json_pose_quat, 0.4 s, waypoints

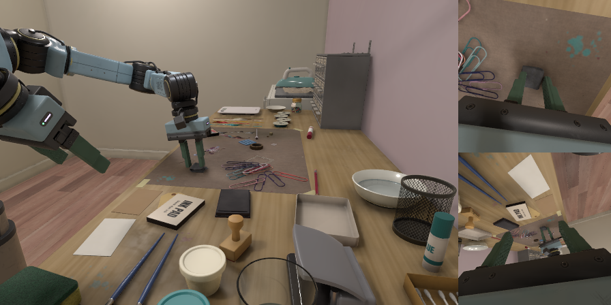R 478 -46 163, 4 64 -76, -100 6 0, 82. L 477 316 25, 13 2 -99, -98 -12 -13, 30. Camera 843 -338 312, -35 88 -33, 93 37 -2
{"right": {"position": [0.478, -0.046, 0.163], "rotation": [0.249, -0.645, 0.683, 0.236], "gripper": 0.082}, "left": {"position": [0.477, 0.316, 0.025], "rotation": [0.051, -0.747, 0.661, -0.043], "gripper": 0.030}}

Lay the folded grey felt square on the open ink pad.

{"right": {"rotation": [0.252, -0.640, 0.686, 0.235]}, "left": {"position": [0.477, 0.316, 0.021], "rotation": [0.052, -0.752, 0.656, -0.043]}}
